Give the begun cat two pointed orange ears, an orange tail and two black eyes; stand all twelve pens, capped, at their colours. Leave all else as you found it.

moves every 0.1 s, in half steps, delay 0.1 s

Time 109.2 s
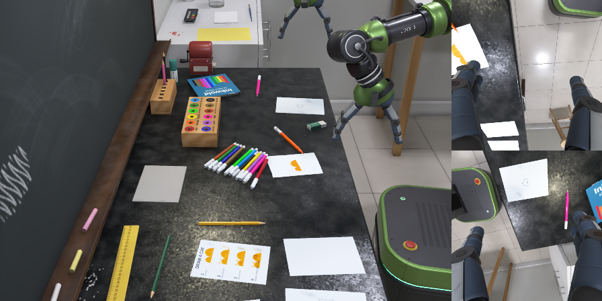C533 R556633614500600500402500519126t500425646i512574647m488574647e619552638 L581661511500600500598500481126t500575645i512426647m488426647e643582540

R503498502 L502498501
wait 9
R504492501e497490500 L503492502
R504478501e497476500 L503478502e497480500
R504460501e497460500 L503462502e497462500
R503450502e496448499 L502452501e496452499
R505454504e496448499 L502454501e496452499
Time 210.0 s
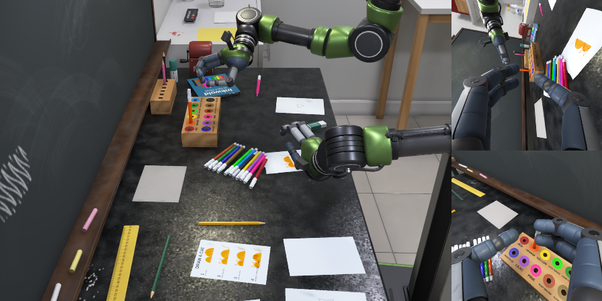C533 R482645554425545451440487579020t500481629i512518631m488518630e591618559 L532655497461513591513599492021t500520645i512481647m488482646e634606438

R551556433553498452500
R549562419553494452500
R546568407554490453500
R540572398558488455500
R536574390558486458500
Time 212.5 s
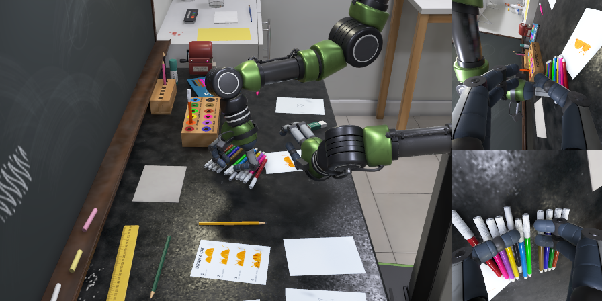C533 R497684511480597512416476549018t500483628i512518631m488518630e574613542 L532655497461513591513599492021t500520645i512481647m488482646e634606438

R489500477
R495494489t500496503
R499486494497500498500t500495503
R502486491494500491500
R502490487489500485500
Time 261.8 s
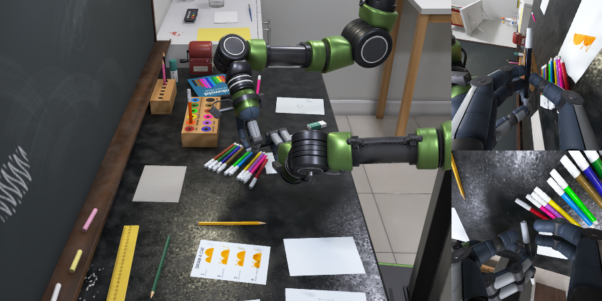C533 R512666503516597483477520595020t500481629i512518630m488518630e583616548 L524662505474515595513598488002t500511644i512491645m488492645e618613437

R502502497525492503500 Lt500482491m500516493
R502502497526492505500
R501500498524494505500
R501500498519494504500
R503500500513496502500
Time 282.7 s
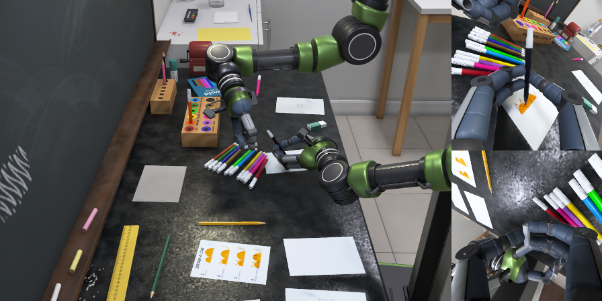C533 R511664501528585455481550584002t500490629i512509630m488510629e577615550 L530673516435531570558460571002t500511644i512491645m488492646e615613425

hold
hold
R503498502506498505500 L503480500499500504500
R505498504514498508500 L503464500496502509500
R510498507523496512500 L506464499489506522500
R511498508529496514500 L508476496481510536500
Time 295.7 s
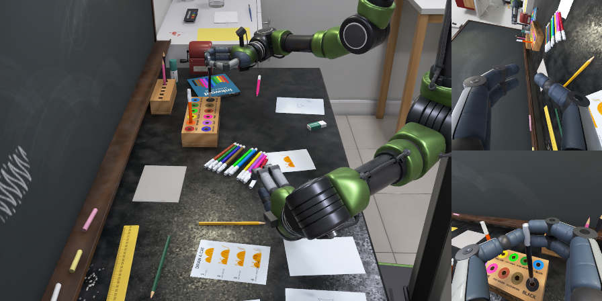C533 R481645589406502466466498594002t500490629i512509630m488510630e587616568 L513648444467515593512599489021t500520646i512481647m488482646e595618450

R503506500
R501506498
R501506498
R501506498
hold
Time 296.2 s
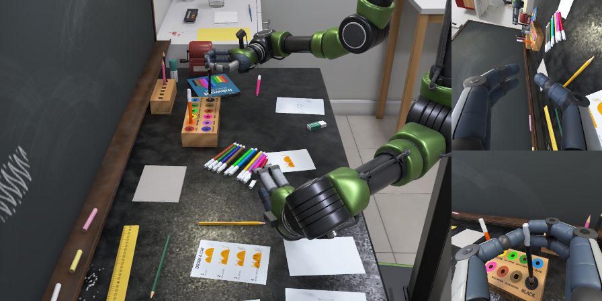C533 R481647589406502466466498594002t500490629i512509630m488510630e587616569 L513648444467515593512599489021t500520646i512481647m488482646e595618450

hold
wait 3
R503498500i500489493
hold
hold
R501502498
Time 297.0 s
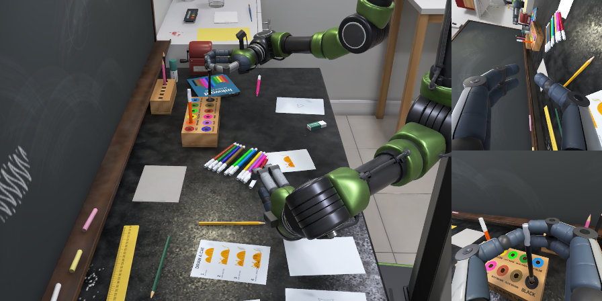C533 R481647589406502466466498594002t500490629i512509629m488510630e586616569 L513648444467515593512599489021t500520646i512481647m488482646e595618450

R501508498
R501512498501500498500
R503514500
R503516500
R503516500
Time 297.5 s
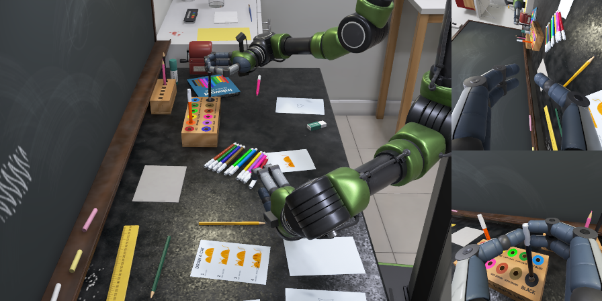C533 R481649589406503466466498594002t500490629i512509629m488510630e586616569 L513648444467515593512599489021t500520646i512481647m488482646e595618450

R503518500
R503518500
R501518498 L499500502
hold
Rt500508496i500495499m500494498
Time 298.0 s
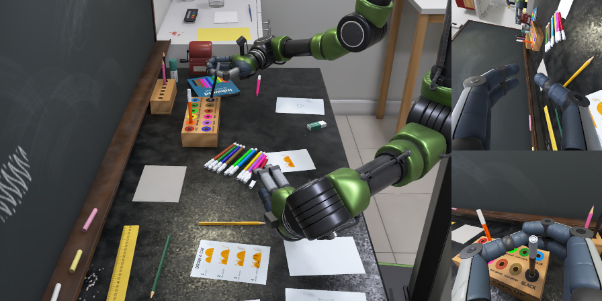C533 R481652589406503466466498594000t500497624i512503626m488504626e585615570 L513648444467515593512599489021t500520646i512481647m488482646e595618450

Ri500495499
hold
Rt500508495i500493497m500493497
Ri500493497
Rt500507495m500494497
Rt500499499i500501500m500501500
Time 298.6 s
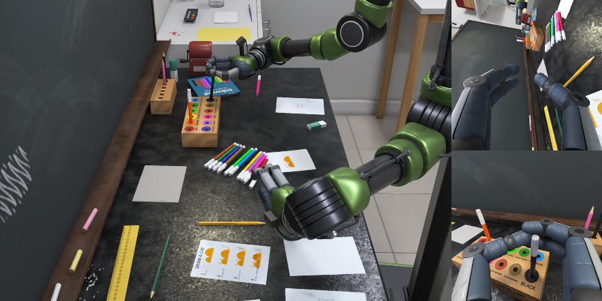C533 R481652589406503466466498594000t500498625i512503627m488503628e585615570 L513648444467515593512599489021t500520646i512481647m488482646e595618450

Rt500487503i500512503m500512503
Rt500481504i500516503m500516503
Ri500516503m500515503
Ri500509501m500509501
hold
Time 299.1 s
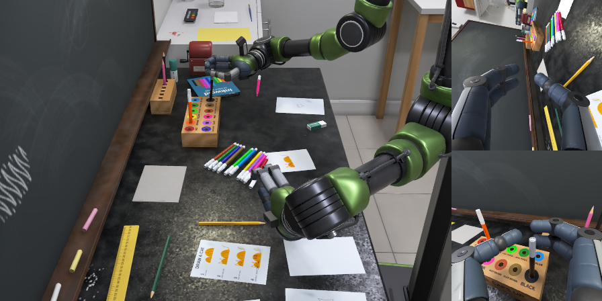C533 R481652589406503466466498594016t500482629i512516630m488516631e585615570 L513648444467515593512599489021t500520646i512481647m488482646e595618450

hold
hold
hold
R501478498m500499500
R505456494501498498500t500503499i500498499m500497499
R512446469510494490500t500502500i500498500m500498500
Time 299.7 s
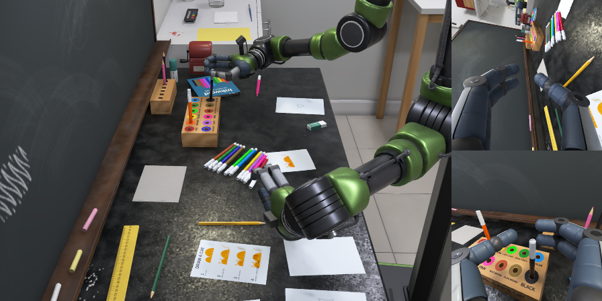C533 R481650589406503466466498594024t500479629i512520631m488520631e585615570 L513648444467515593512599489021t500520646i512481647m488482646e595618450

R524452441520488480500t500503499i500497499m500497499
R534472406532482469500t500499500i500500501m500499500
R541494384541478461500t500500501m500501500
R546514370545476456500
R547524366544476453500m500501500
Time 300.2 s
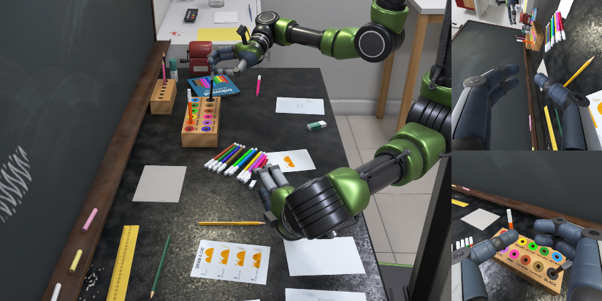C533 R487645571414530459454487588020t500480629i512518631m488518630e595618560 L513648444467515593512599489021t500520646i512481647m488482646e595618450

R547534366545476452500
R545540367547476453500
R545548367550474455500
R544552369551474458500
R544558369551474461500
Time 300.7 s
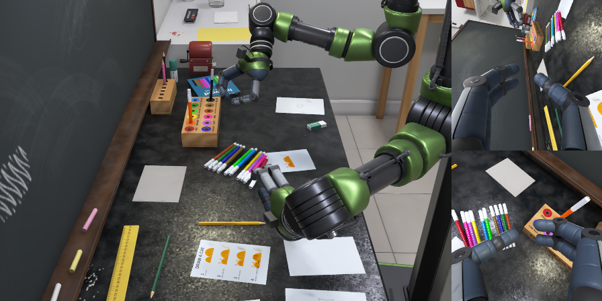C533 R497654541440572465433478571020t500481630i512518631m488518630e603619553 L513648444467515593512599489021t500520646i512481647m488482646e595618450

R543564370554476463500
R542570375558476465500
R540570381557478470500
R534566396552480473500
R529562417543482479500
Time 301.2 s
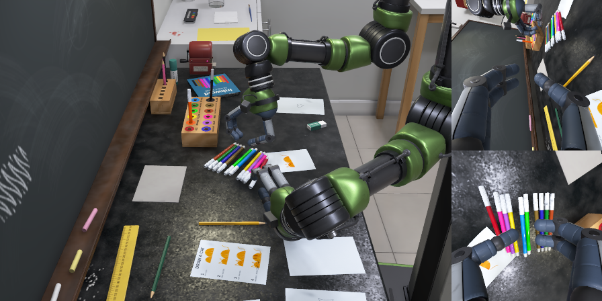C533 R507670514467594494416473547020t500481630i512518631m488518630e595618551 L513648444467515593512599489021t500520646i512481647m488482646e595618450

R518554449529486481500
R511546475516492485500
R505528494
hold
R502502501
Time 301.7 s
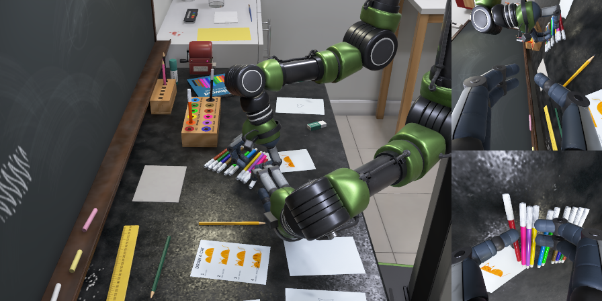C533 R510681506478597509410476536020t500481630i512518631m488518630e584616544 L513648444467515593512599489021t500520646i512481647m488482646e595618450

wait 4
R500500503
hold
hold
hold
R502508501502498501500
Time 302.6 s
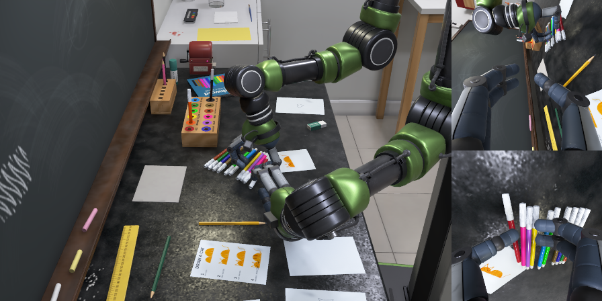C533 R510681506478597509410476536020t500481630i512518631m488518630e584616544 L513648444467515593512599489021t500520646i512481647m488482646e595618450

R500518503
R500520503
R500516500
R498508493
R495506484
